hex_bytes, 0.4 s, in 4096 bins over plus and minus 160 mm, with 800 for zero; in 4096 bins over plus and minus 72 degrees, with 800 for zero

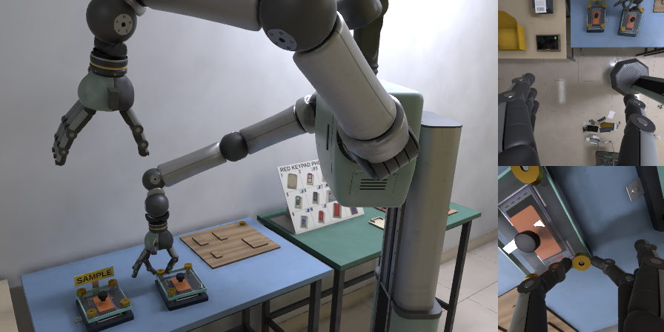R -283 746 1253, 1 100 1, -100 1 -9, 27, tips 0 -22 145, 23 83 143, 0 22 147, -23 89 140. L -264 201 751, -20 97 16, 86 9 50, 126, tips 0 76 145, 23 -74 147, 0 -74 147, -23 -74 147. Base. Camera 1588, 0 29 96, 100 -1 0

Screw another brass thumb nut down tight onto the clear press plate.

8038047FE7F77F824FBF08007FB8018008AB78C80081980180086D7A8800800800800800800000800800800800800800800800800800800800800800800
